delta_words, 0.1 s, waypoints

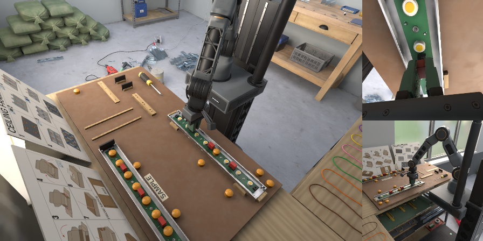R 104 616 589, 0 100 0, -77 1 -64, 13. Base. Camera 680, 6 71 70, 100 -9 0

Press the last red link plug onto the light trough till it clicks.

R down 4 tipaway 0 close 13 B500500500
